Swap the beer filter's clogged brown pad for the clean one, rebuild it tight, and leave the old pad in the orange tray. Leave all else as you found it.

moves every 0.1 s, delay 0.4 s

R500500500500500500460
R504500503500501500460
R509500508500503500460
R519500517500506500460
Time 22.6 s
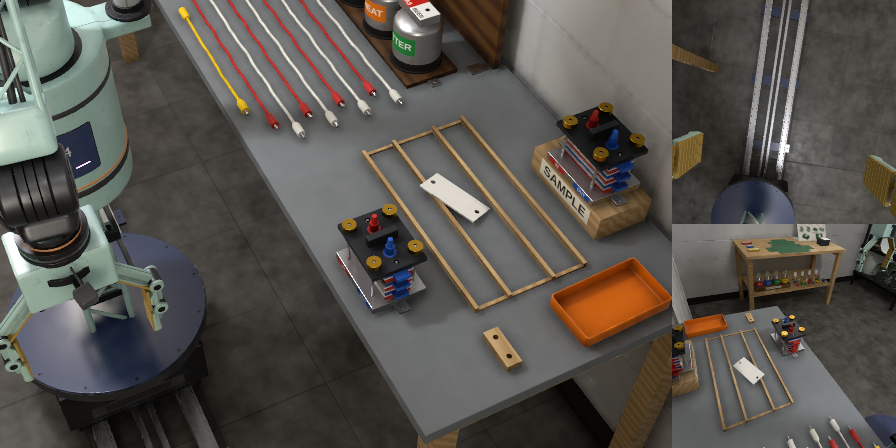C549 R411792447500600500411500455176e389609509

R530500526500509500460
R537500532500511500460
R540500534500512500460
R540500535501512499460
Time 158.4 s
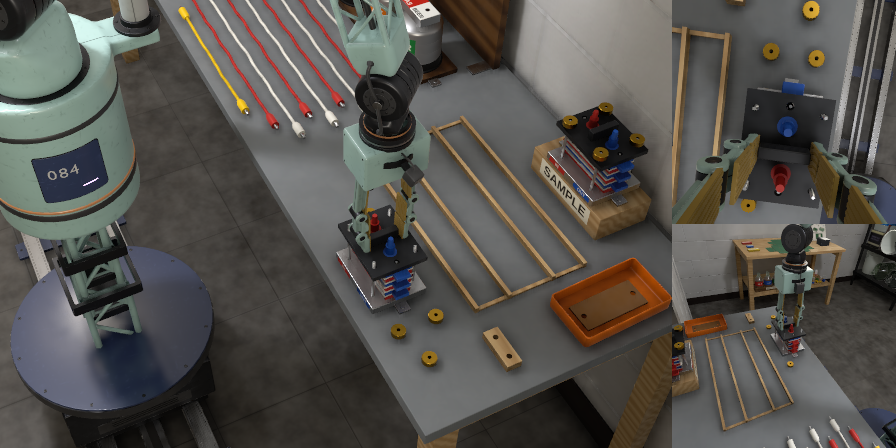C549 R518826532500600500410500456067e478632547

R499462505500496500500
R498462514500494500500
R497471525500493500500
R495488538500492501500
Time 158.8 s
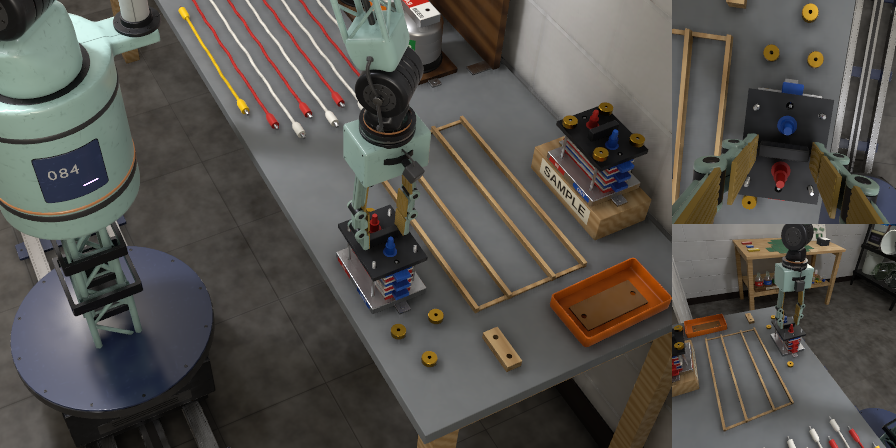C549 R518823532500600500410500456065e477630547

R494502547500492501500
R493517551500492501500
R494527548501492501500
R495537540501492500500
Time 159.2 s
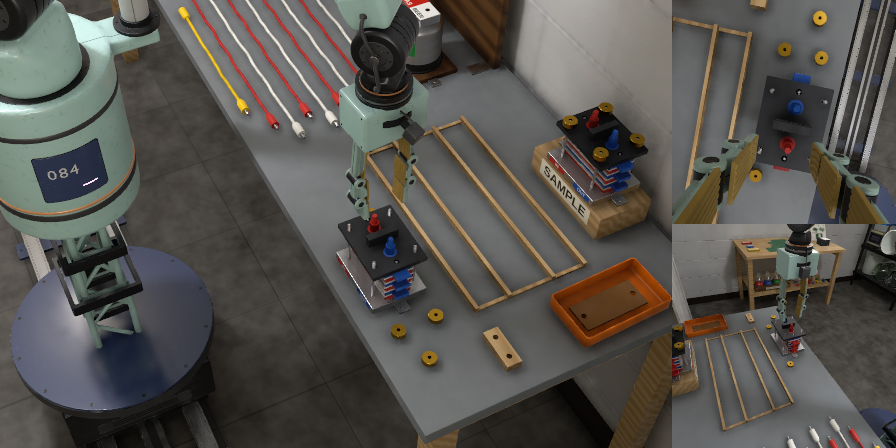C549 R517809539501600500414501449065e468619554

R496545530502492500500
R497551520502492500500
R499553509501493500500
R500547503501494499500
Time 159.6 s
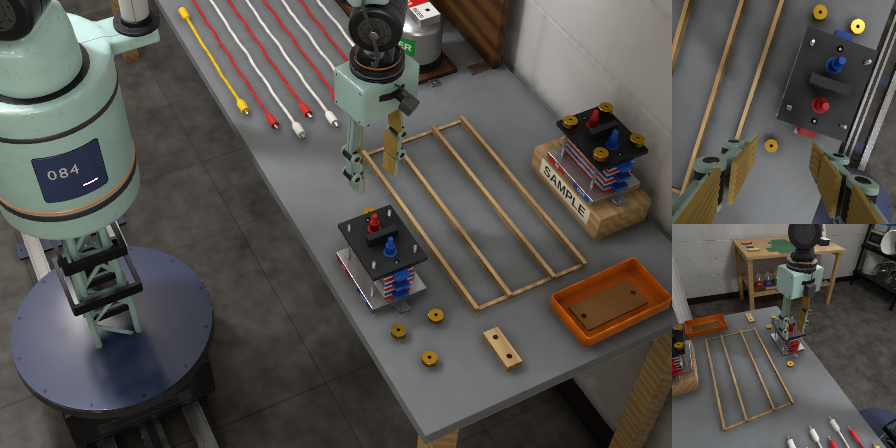C549 R515817560500600499421499439065e473621567

R500534500501496499500
R500518499501498499500
R500507500
hold
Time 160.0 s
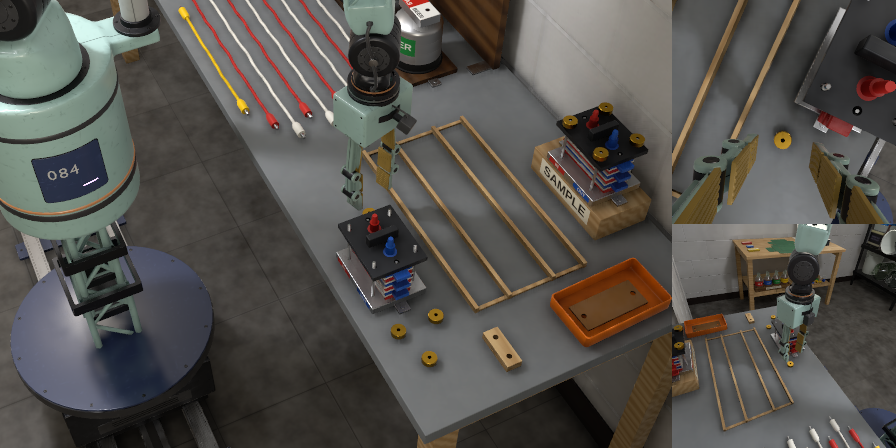C549 R514838567499600499428499430065e488636572

hold
hold
R500506500500500500475
R500511500
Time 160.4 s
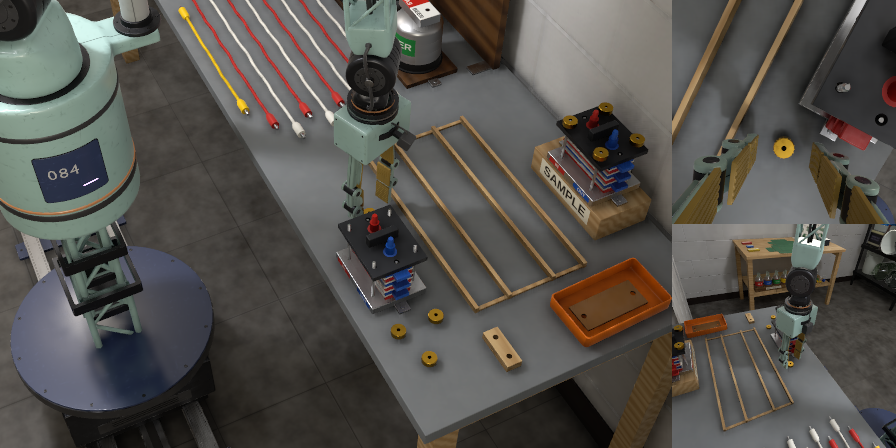C549 R514845567500600500430500428065e494644570

R500515500
R500513500
R500508500
hold
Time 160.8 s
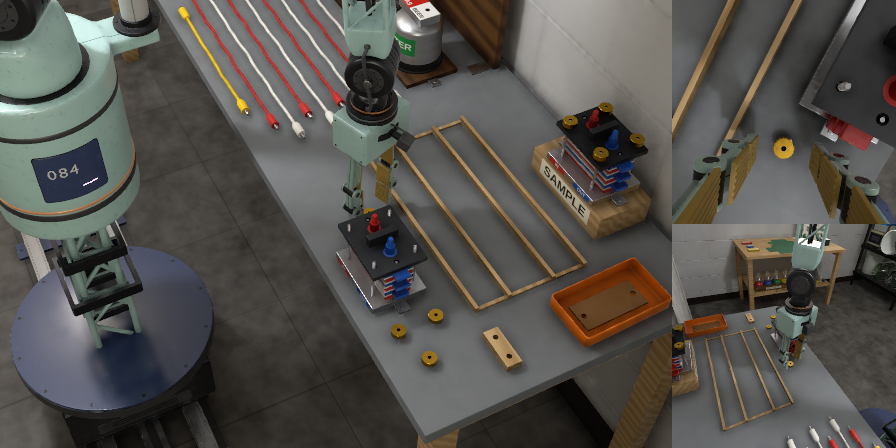C549 R514847567500600500430500428065e495645570

hold
hold
hold
hold
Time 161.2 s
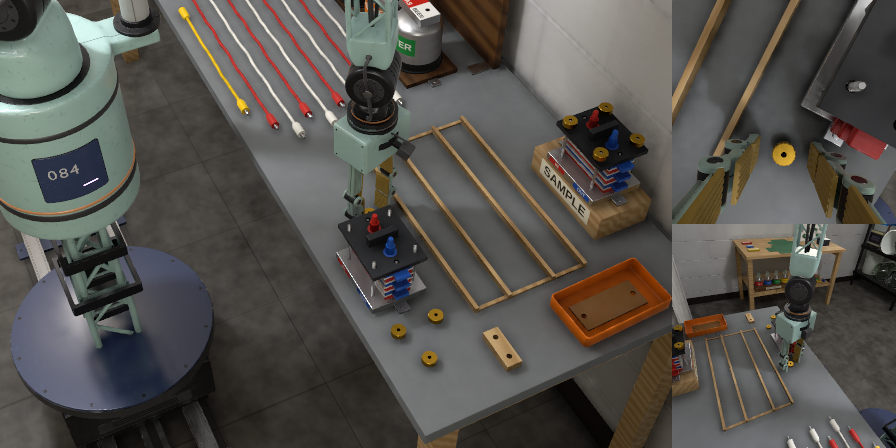C549 R514851567500600500430500428053e498650569

R500500500500500500475
hold
hold
hold
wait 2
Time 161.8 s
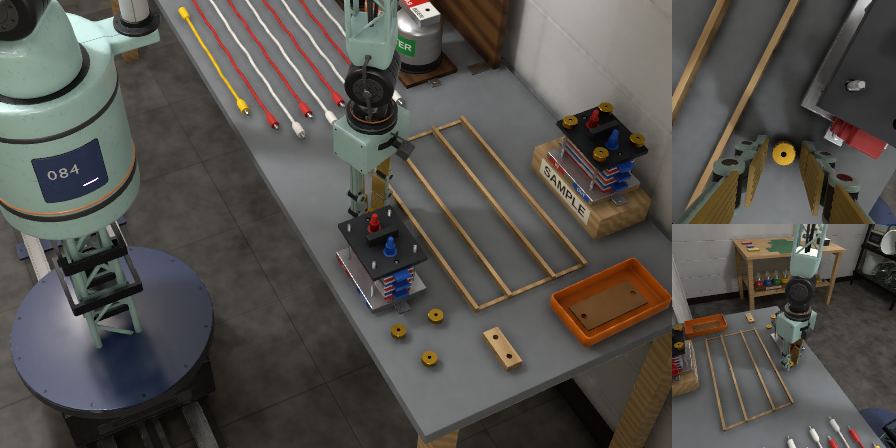C549 R514851567500600500430500428040e498650569

R500496500500499500500
R500488500500497500500
R500475500500491500500
R500461500500482500500
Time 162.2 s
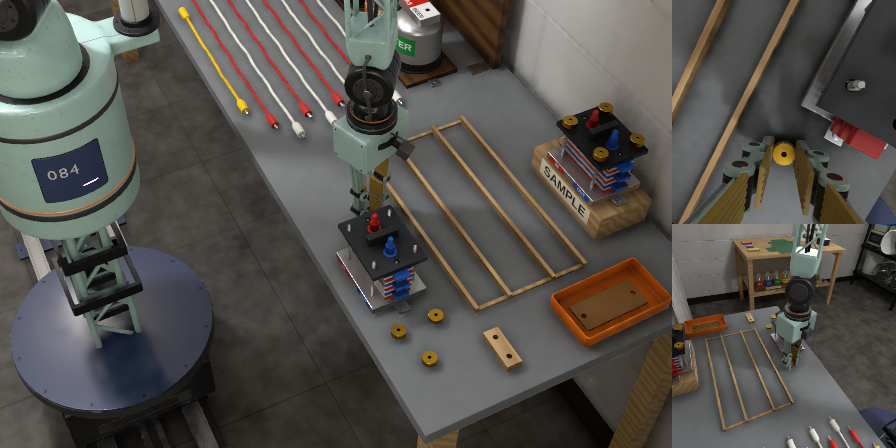C549 R514851567500600500430500428026e498650569

R500451500500476501500
R501447499500474501500
R502447495500473501500
R504448490500471501500
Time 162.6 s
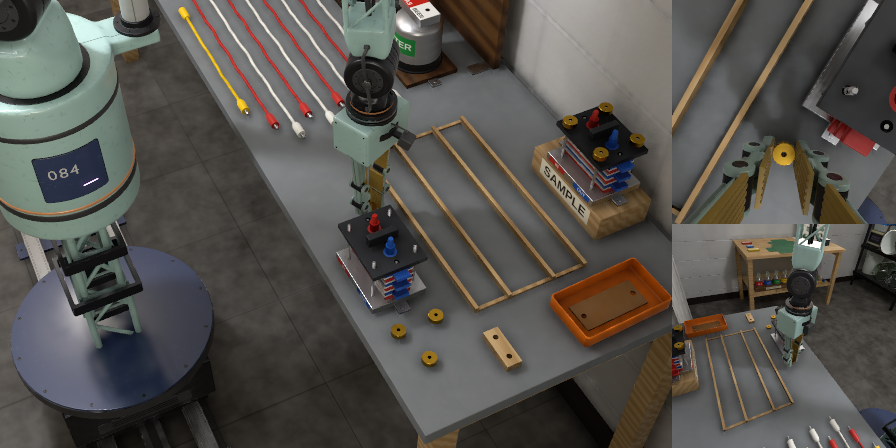C549 R514844567501600500438501422026e495645570

R507454483500469501500
R511464475500468501500
R514477469500468501500
R514491468500469501500
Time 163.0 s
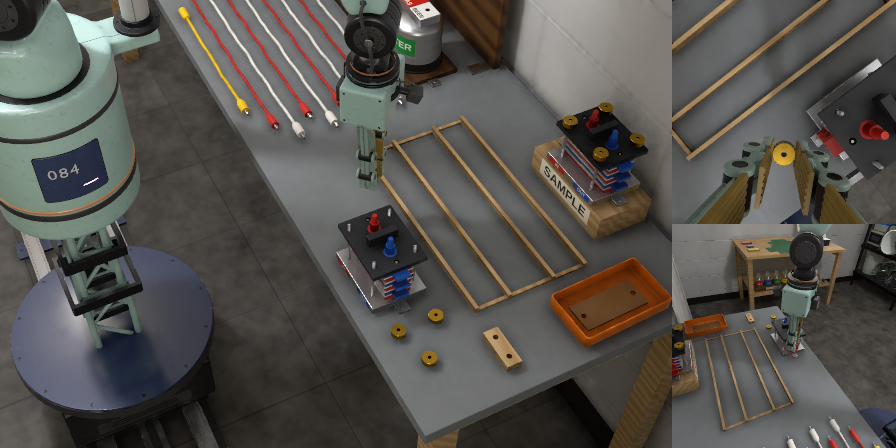C549 R514822566501600500472500404026e480627572

R512509471499470500500
R509526478499471499500
R506532487498476499500
R503527494498484499500
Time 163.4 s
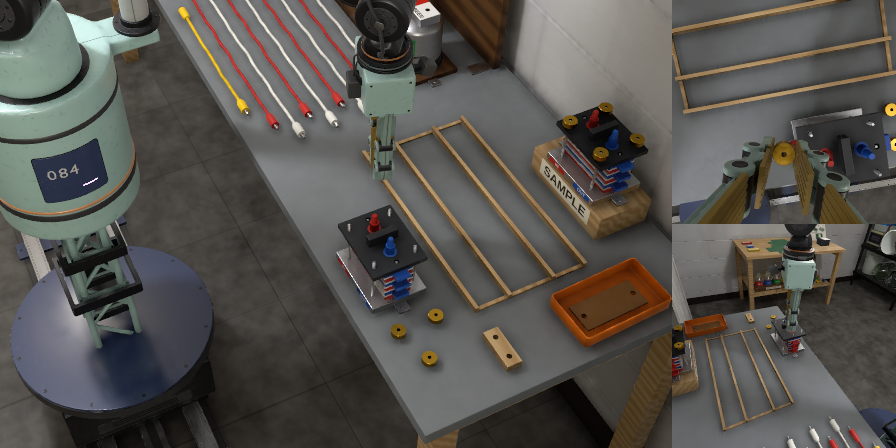C549 R519808555500600501519501402026e469617567

R500516499499491499500
R499508500
hold
hold
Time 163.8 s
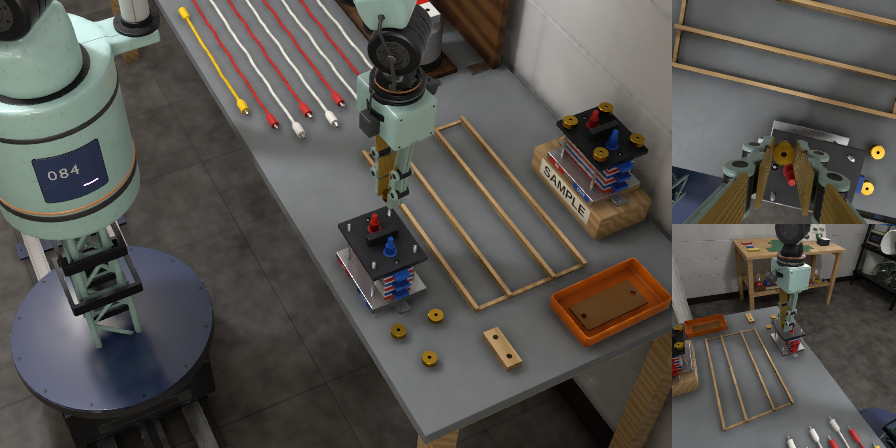C549 R522818547499600501554501416026e475625560

hold
R501504500
R501509500
R501512500
R500510500
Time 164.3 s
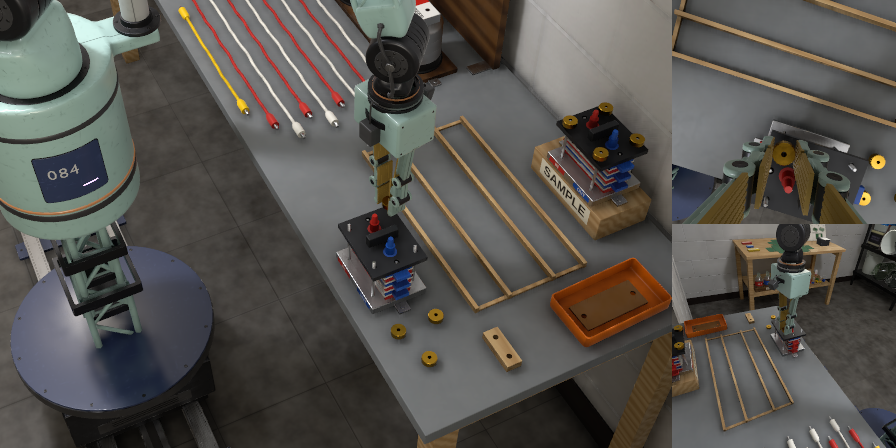C549 R522821547500600500559500419026e478627559

R500506500
hold
R500500500
hold
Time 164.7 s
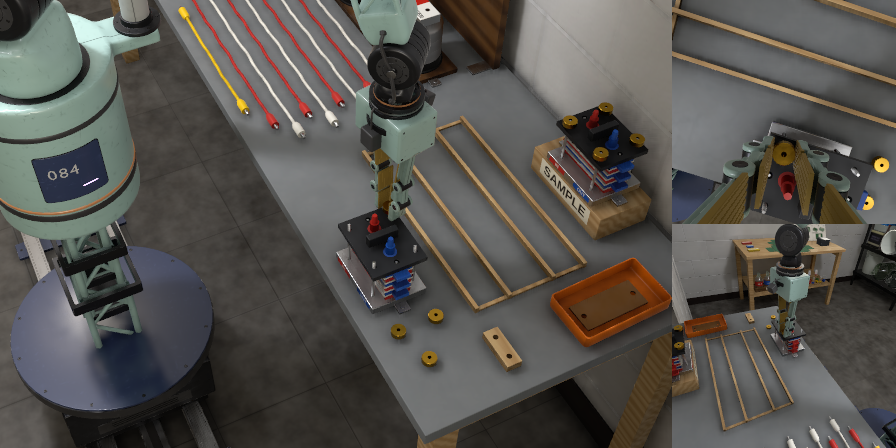C549 R522825547499600500559501419026e480630558

R500500500500500500510
R500500500500500500503
R501500501
R506500509
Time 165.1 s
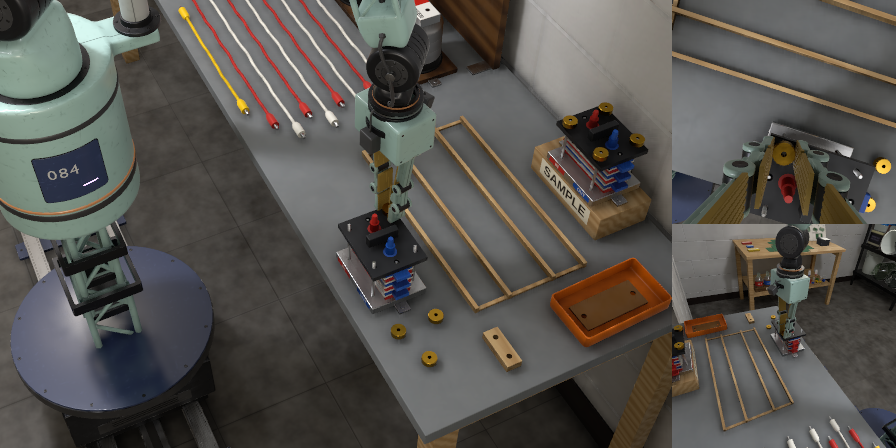C549 R522826547500600500559500419026e481631558

R509499514
R494499503
R477500488
R479500482
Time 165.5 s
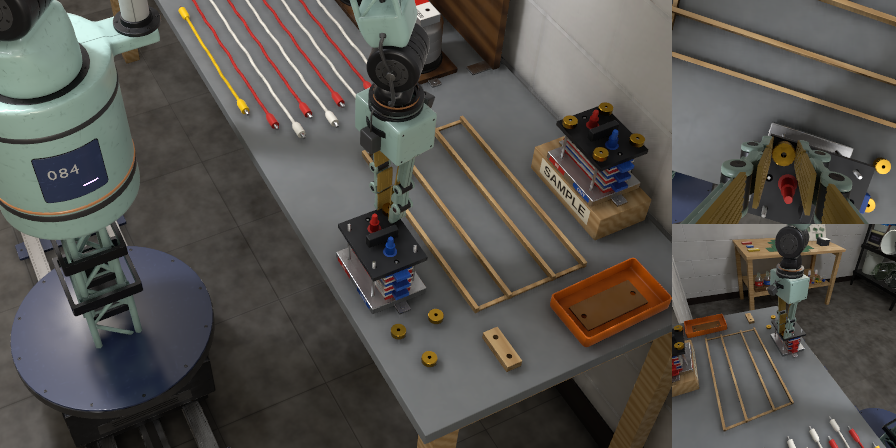C549 R522826547500600500558500419029e481631558

R497500487501500500500
R518500503
R529501517
R523501520
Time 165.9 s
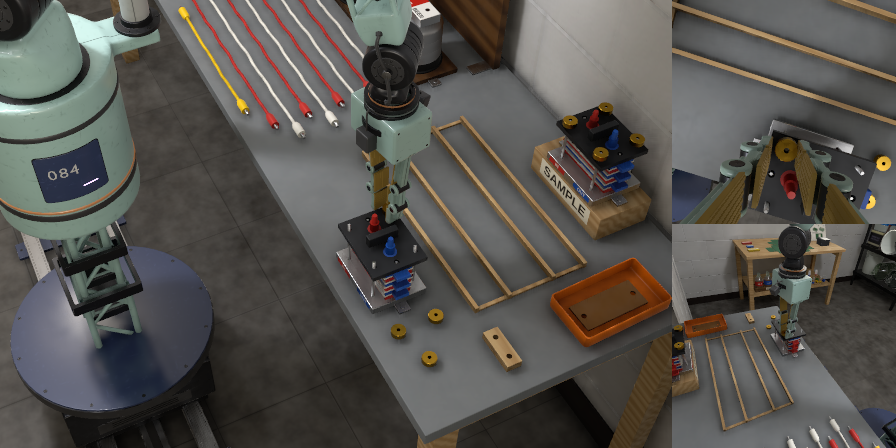C549 R519825546501600499559499419030e480630559

R504500512
R480500496
R471500483
R478500480
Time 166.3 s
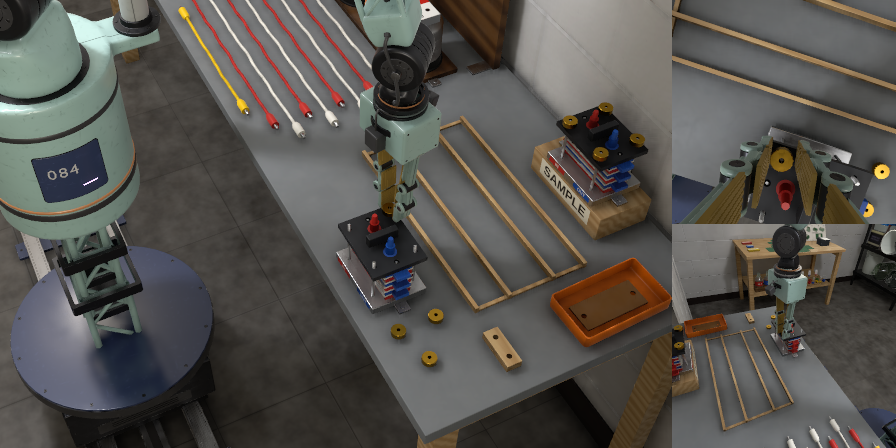C549 R526825549499600500559501419029e482631559

R497500488
R519500503
R529500517
R523500520
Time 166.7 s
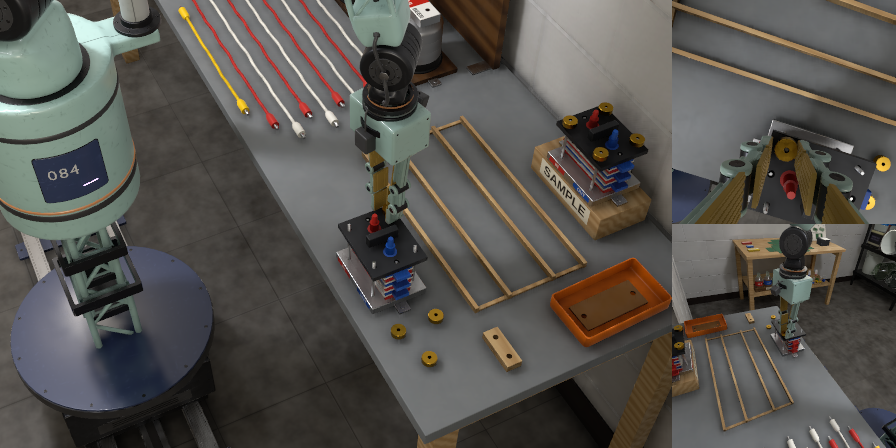C549 R519826546502600499559499419030e480630558

R504500512
R480500496
R471501483
R478501480
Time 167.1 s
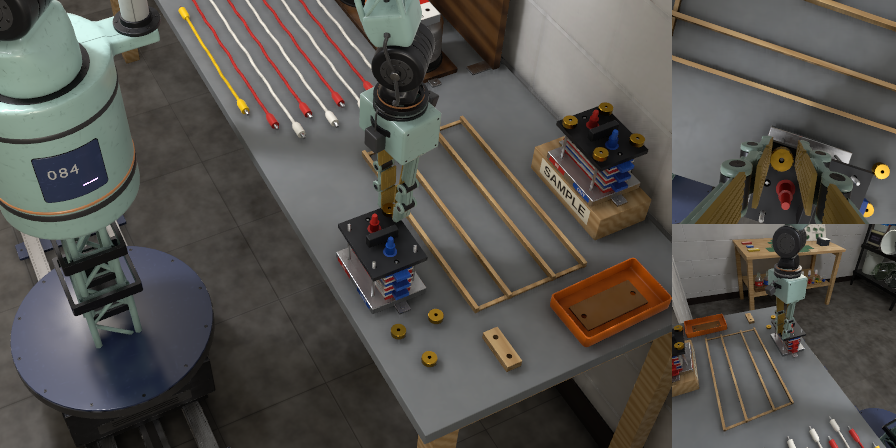C549 R526826549499600501559501419029e482632559

R497500488
R520500504
R530500517
R522500519
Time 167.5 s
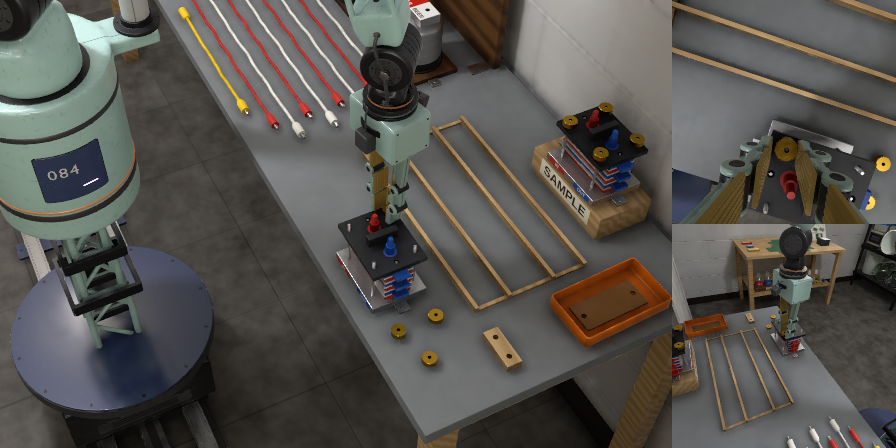C549 R519826546502600499559499419030e480630558

R503500512
R481500497
R471501483
R478500480
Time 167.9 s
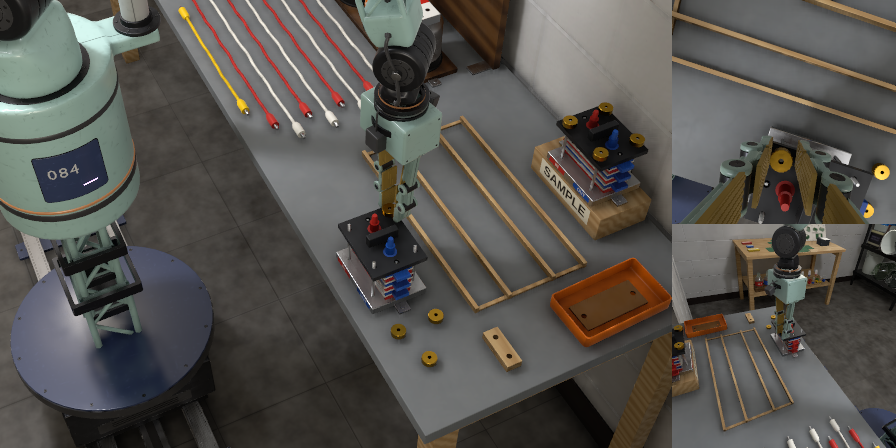C549 R526826549499600501559501419030e482632559

R497500487
R519500504
R529501517
R523500520
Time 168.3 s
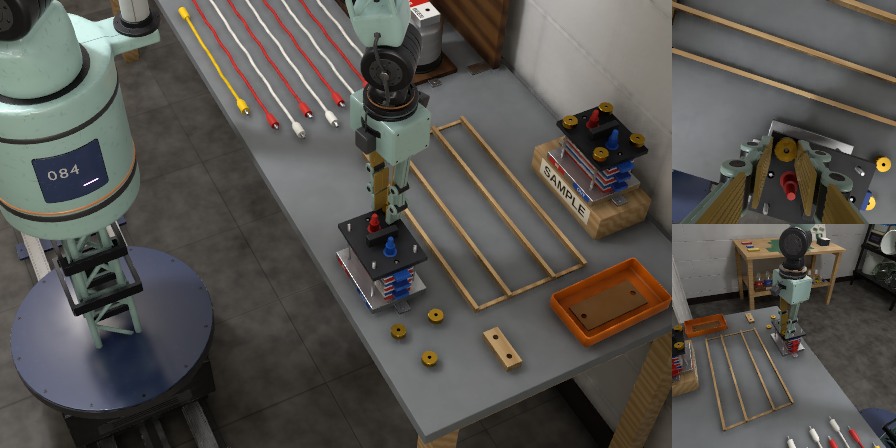C549 R519826546501600499559499419030e481630558

R504500512
R481500496
R471500483
R477500480
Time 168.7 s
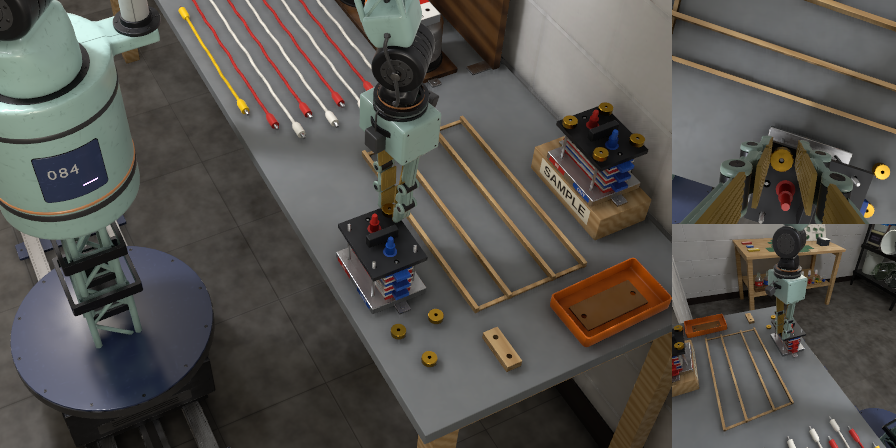C549 R526826549499600501559501419029e482632559

R497500487
R519501503
R530501517
R523501520
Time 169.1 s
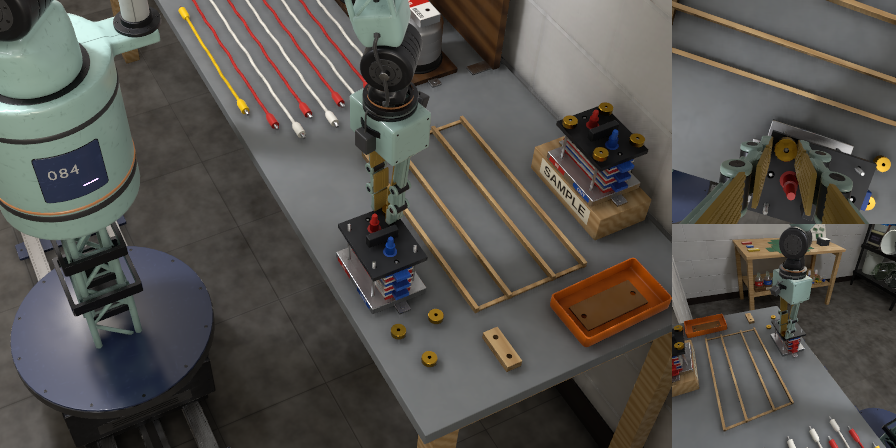C549 R519826546502600499559499419030e481630558

R504500512
R480500496
R472500484
R483500488
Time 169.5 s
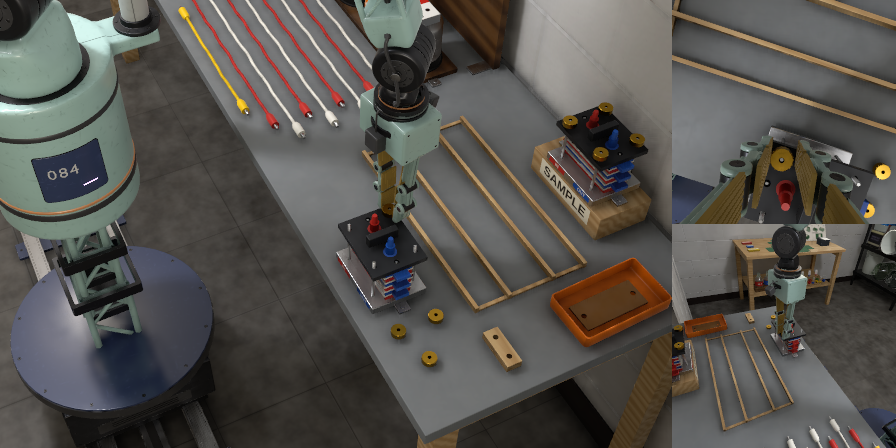C549 R526826549499600501559501419029e482632559

R502500500
R511500504
hold
hold
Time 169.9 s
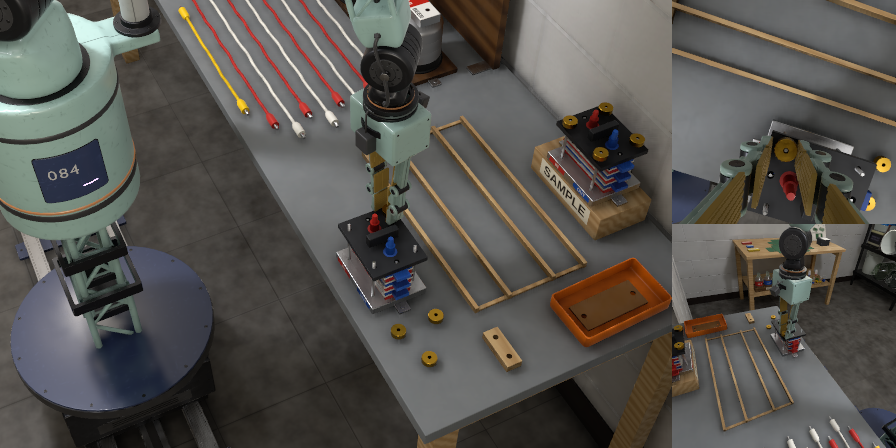C549 R519826546501600500559499419030e481630558

hold
R500492500500500500504
R500483499
R501472495
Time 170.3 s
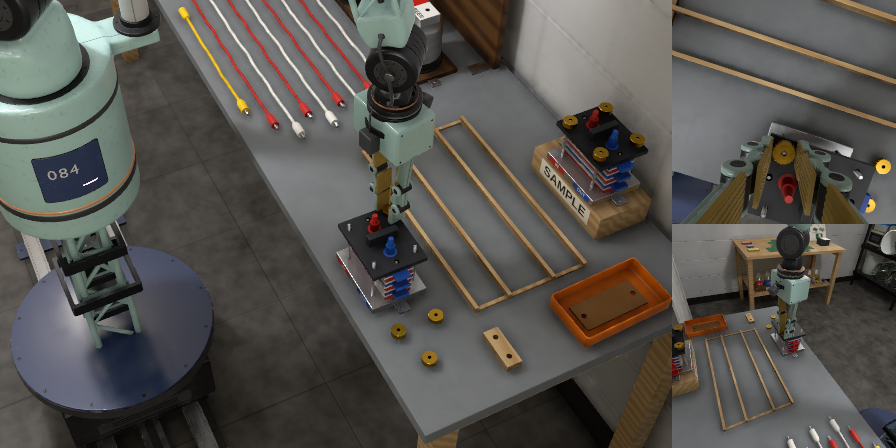C549 R522826547500600500559500419029e481631558

R503468487
R507473474
R509485461
R513497451
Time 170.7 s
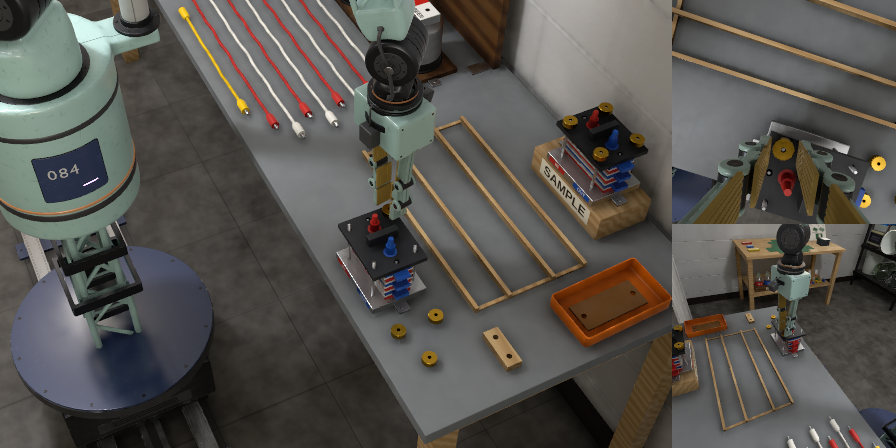C549 R522821547500600500559500419033e479629559

R513504447
R514506446
R513507446
R513507445
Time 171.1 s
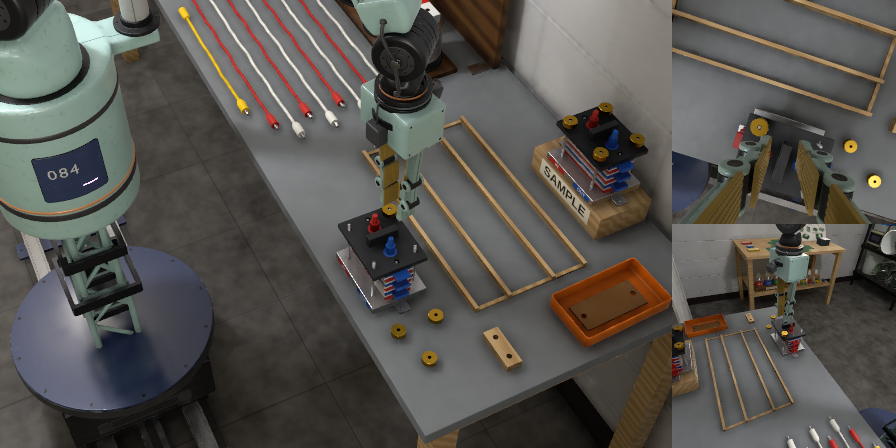C549 R525812534500600500559500419033e472623554

R514509445
R514514447
R512521451
R510532459
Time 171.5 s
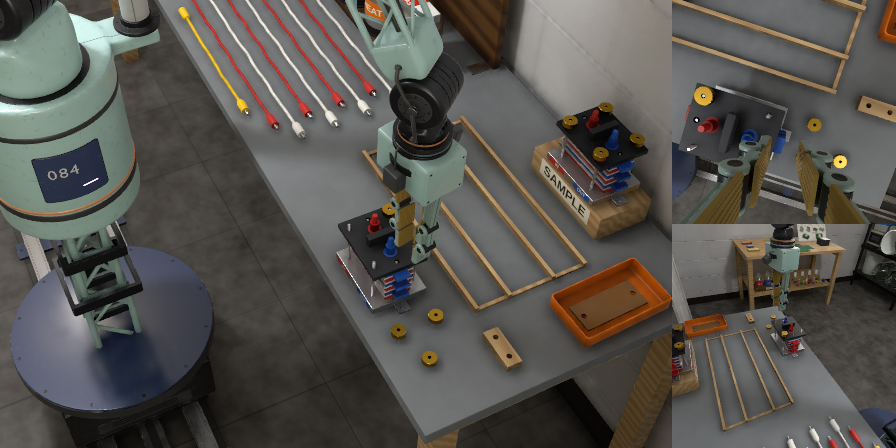C549 R531814512499600502559502419033e473629540

R508543469
R505550481
R502551492
R501540498
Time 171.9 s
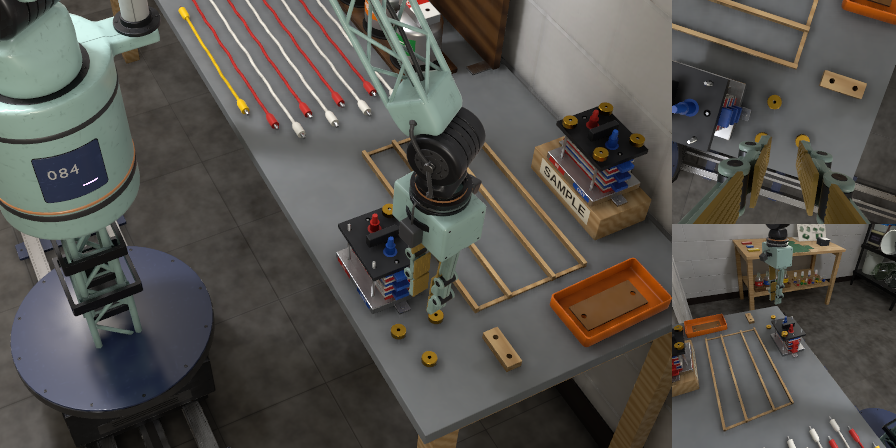C549 R536820490499600502559502419033e475640526

R500527500
R499512501
hold
hold
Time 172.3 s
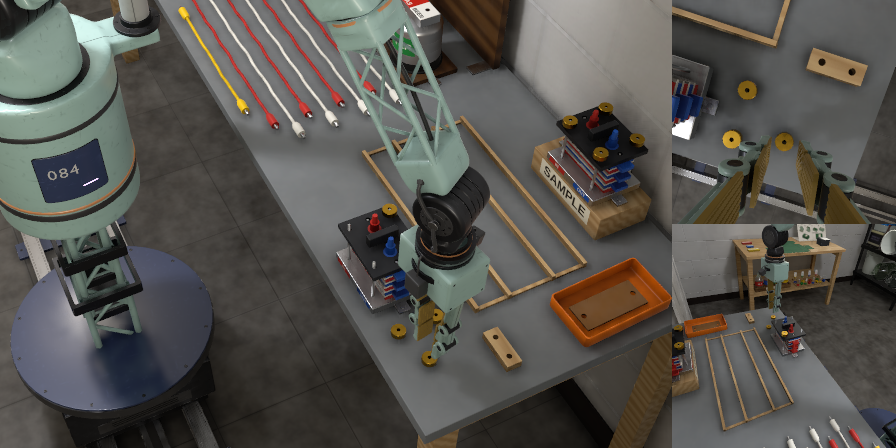C549 R538840483499600502559502419033e482656517

R500500500
R500502500500500500507
R500506500
R501511500
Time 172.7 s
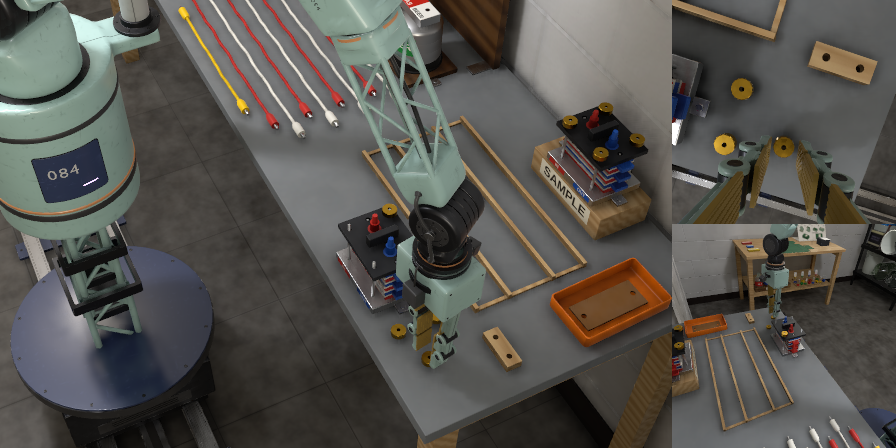C549 R538845483500600500559500419033e485660516

R501514500
R500514500
R499509500
hold
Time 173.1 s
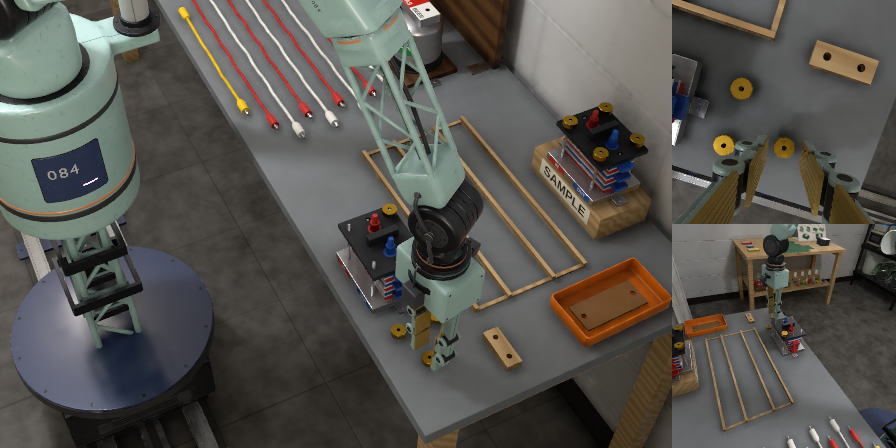C549 R538847483500600500559500419040e485661516

hold
hold
hold
R500500501500500500475
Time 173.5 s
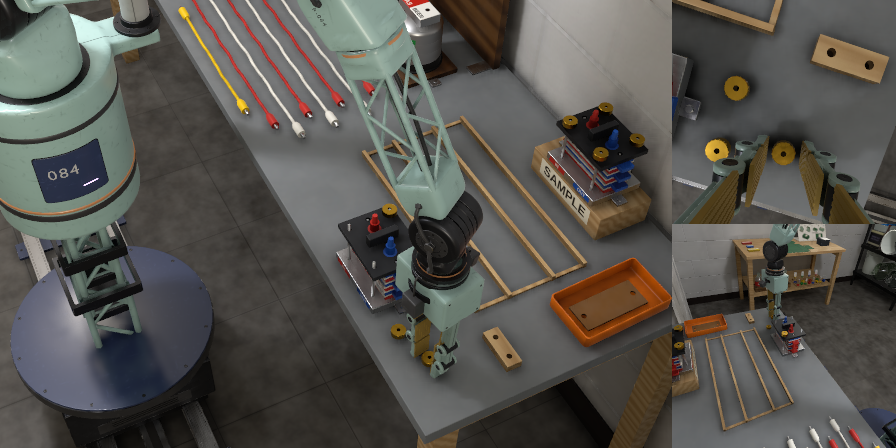C549 R538851483500600500559500419040e487665515

hold
R500500500
hold
hold
hold
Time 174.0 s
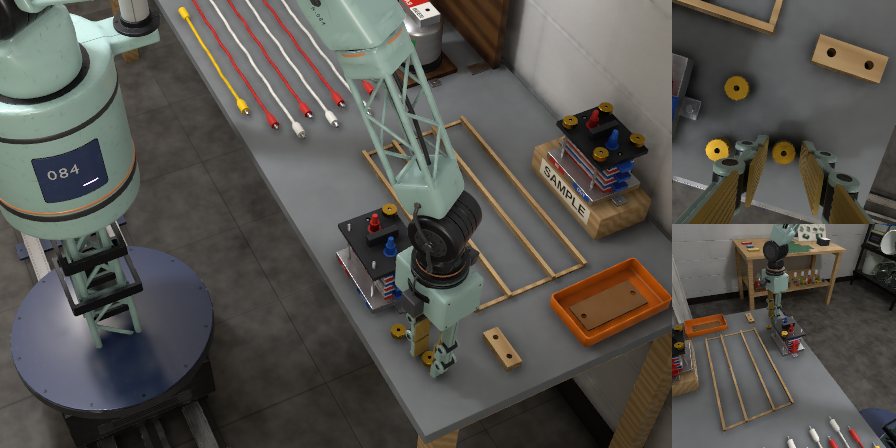C549 R538851483500600500559500419040e487665515

R500495500
R500487500
R497474504
R492462511
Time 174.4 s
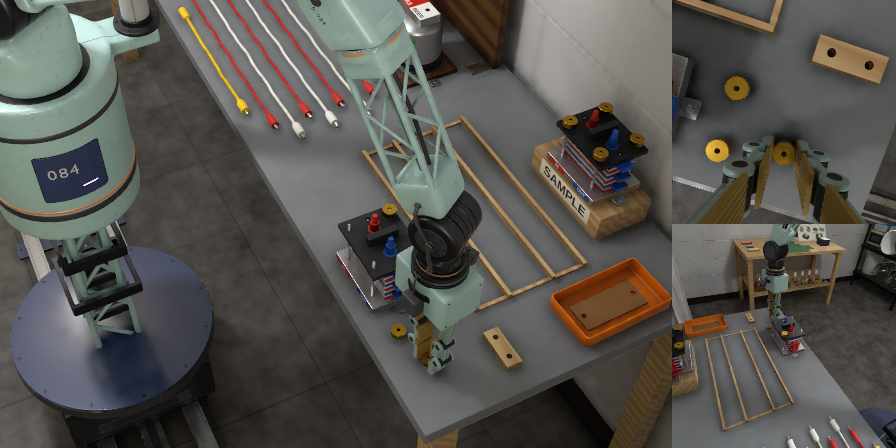C549 R538851483500600500559500419026e487665515

R486456520
R479459530
R475465536
R473468538
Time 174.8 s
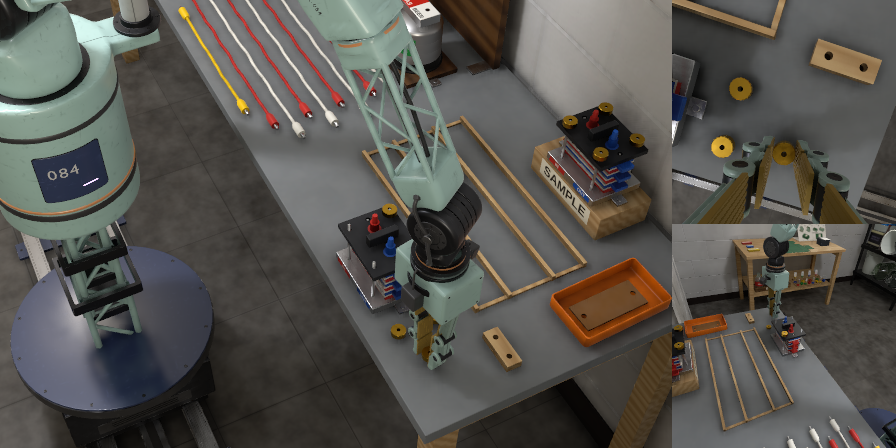C549 R537846484500600500559500419025e485660516

R472469538
R472471539
R475479535
R480491528
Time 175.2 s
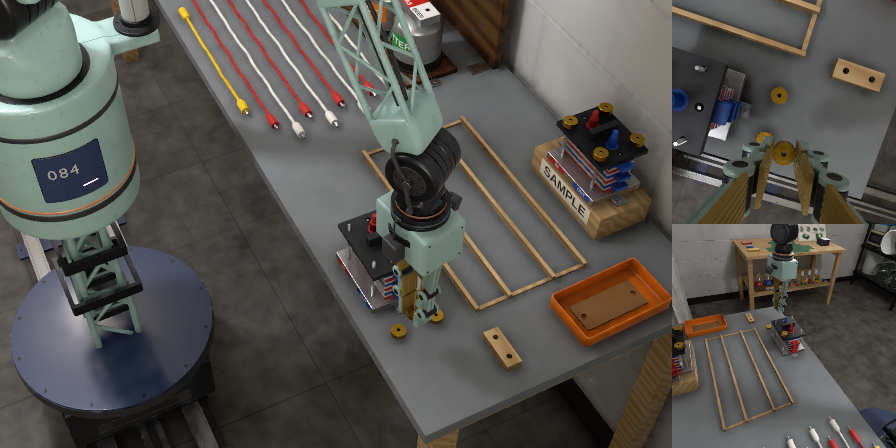C549 R529829495502600499559498419025e477642526

R487505519
R492513510
R497514504
R500508501
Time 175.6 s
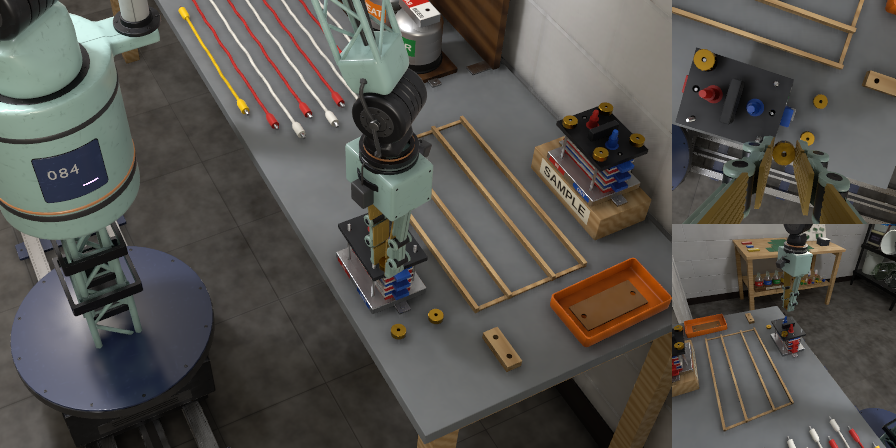C549 R518817511502600498559498419025e469627537

hold
hold
hold
R499505500
